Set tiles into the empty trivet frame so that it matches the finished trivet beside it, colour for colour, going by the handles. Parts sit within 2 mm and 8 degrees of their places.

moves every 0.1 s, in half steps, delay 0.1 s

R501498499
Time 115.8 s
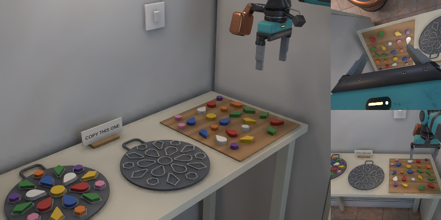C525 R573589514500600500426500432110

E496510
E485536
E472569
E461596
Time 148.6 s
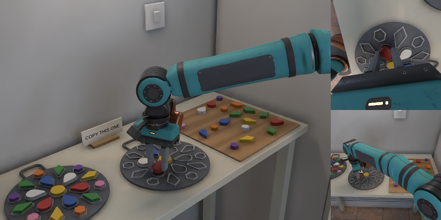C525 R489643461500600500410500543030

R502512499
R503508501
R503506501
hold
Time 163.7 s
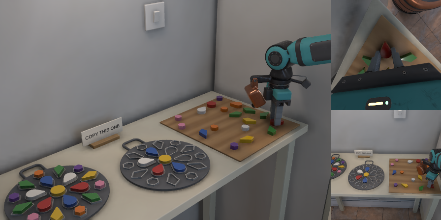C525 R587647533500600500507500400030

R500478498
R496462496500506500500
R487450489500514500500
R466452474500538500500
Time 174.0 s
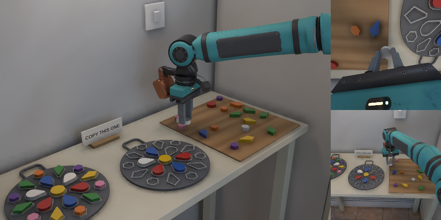C525 R509637518500600501450501414030

R468498418500386500500
R468500418500386500500
R468504417498384500500
R469510419498386500500
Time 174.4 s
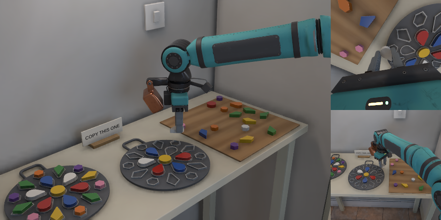C525 R504638505500600501512501401030

R471516423498388500500
R477516436500402500500
R482516451500420500500
R491510470500446500500
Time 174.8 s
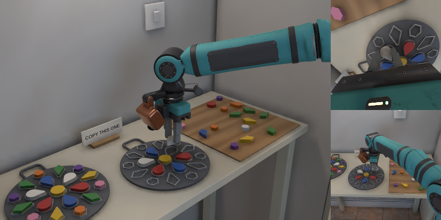C525 R499640493500600501566500425030

R496506484500468500500
R500502494
hold
hold
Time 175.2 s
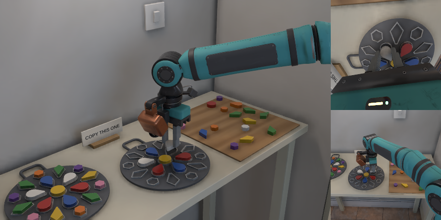C525 R498642490500600501579500439030

hold
R503502500
R504508502
R504514502
R504514502
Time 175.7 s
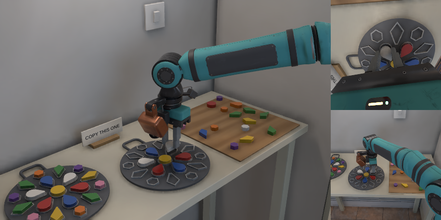C525 R498643490500600501579500439030

R503514500
R503512500
R503510500
R503506500
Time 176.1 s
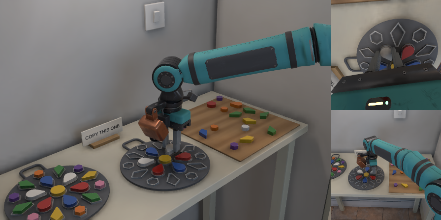C525 R498646490500600501579500439030

hold
hold
R502500499500498500515
R502498499500498500507
hold
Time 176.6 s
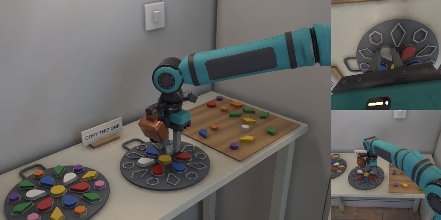C525 R498646490500600501579500439030

hold
hold
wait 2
R503488500
R504478502500502500500
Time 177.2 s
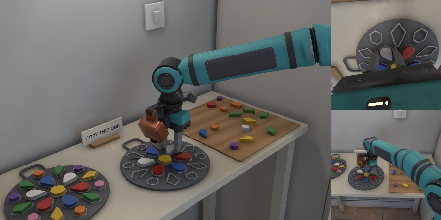C525 R498646490500600501580500439037

R509462506500504500500
R516450515500508500500
R538450536500518500500
R563456560498530501497
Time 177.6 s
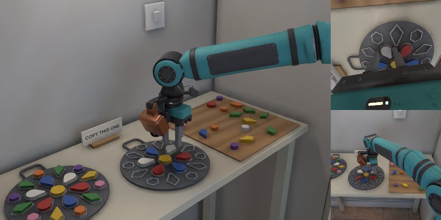C525 R499641491500600501578500437037

R590472587498542501500
R607484603500550500500
R616494614500554500500
R617496615501556498500
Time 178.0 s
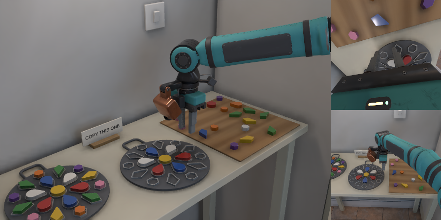C525 R513637505500600500562500421034

R620498617500556500500
R618498617501558498500
R619502619501558498500
R620504618503558499500
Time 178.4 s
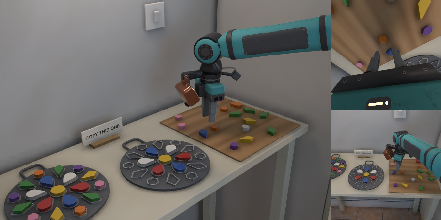C525 R531637524500600499534499406034

R618510617502556501500
R612514610502556500500
R595518593500550500500
R571518571502540498500
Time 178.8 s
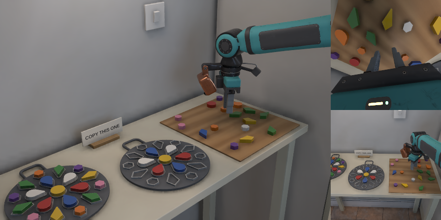C525 R549639542499600499503499400034

R544512544502526498500
R523508521502514498500
R509502507
R504500502
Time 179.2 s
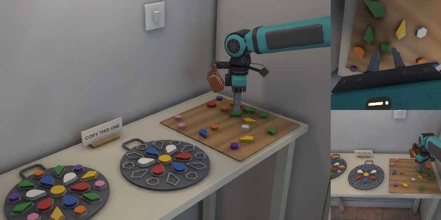C525 R557641550500600500488500401034

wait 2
R502506500
R502514500
R502522500
R502526498
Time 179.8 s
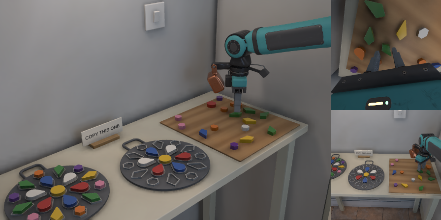C525 R557642550500600500487500401034

R502522498
R502518498
hold
hold
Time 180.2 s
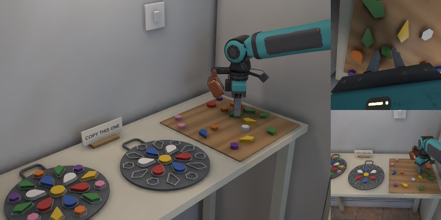C525 R557646550500600500487500401034

hold
R500498500500500502466
hold
hold
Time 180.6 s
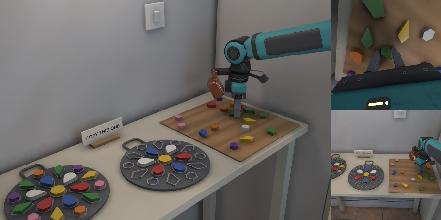C525 R557647550500600500488500401030

hold
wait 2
R502488498
R502478498
R495462495500496500500
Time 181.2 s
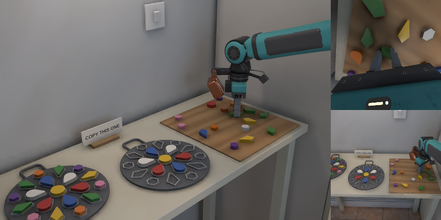C525 R557646550500600500488500401025

R486452488500488500500
R460452469500466500500
R434460447500444500500
R405474424500420500500
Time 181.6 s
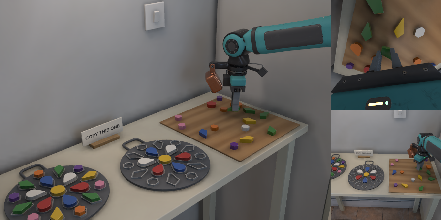C525 R553639547500600500498500400025

R386486409500406500500
R376494402500396500500
R373496398498394499500
R371498396498392499500
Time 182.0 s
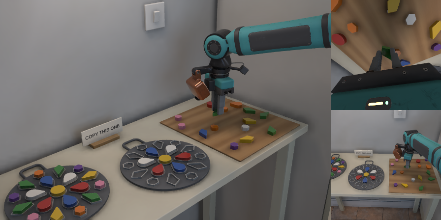C525 R535637533500600501547500412025

R372498396497392501500
R370498396499390502500
R370498398498390501500
R371498398498390501500
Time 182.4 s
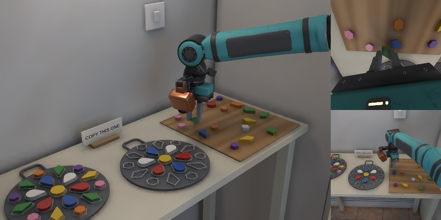C525 R514637517501600500589500455025

R371500397498392501500
R373502399498392500500
R373506398500392502500
R374510399500392502500
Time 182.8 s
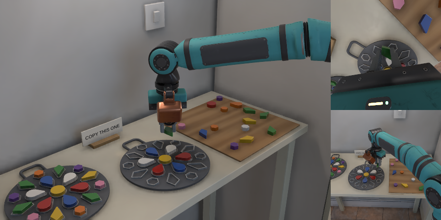C525 R493638501501600500599499514025

R380514404500396502500
R400516420498408499500
R424516440500424500500
R455512463499448502500
